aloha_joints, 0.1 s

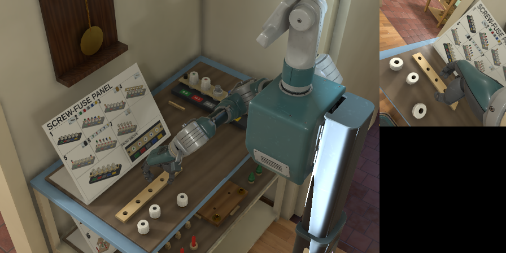R joints 47 13 -84 115 14 -90 69, 387 142 110, 0 -1 -100, 93 37 -1, 47, tips 15 16 124, 24 78 125, 6 78 125, -10 40 66, -22 39 59. Torso joints 760. Base. Camera -354 931 1309, 46 -58 -67, -79 -62 0
[0.814, 0.229, -1.462, 2.004, 0.248, -1.579, 1.203, 0.49, 0.015, 0.016, 0.124, 0.024, 0.078, 0.125, 0.006, 0.078, 0.125, -0.010, 0.040, 0.066, -0.022, 0.039, 0.059, 0.760, 0.000, 0.000, 0.000]

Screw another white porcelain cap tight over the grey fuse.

[0.817, 0.140, -1.523, 1.922, 0.251, -1.478, 1.135, 0.49, 0.015, 0.016, 0.124, 0.024, 0.077, 0.125, 0.006, 0.077, 0.125, -0.010, 0.040, 0.066, -0.021, 0.039, 0.059, 0.759, 0.000, 0.000, 0.000]
